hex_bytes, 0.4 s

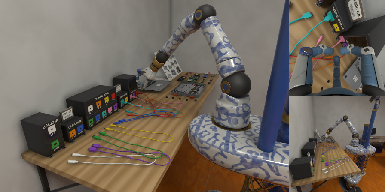R -39 361 1189, -55 79 27, 1 -31 95, 17, tips 0 -17 133, 15 8 132, -14 8 133. Base. Camera 494, -1 34 94, 100 4 0

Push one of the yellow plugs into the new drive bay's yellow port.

9FC3F07A98907467E2E05800800800800800800800800800800800800
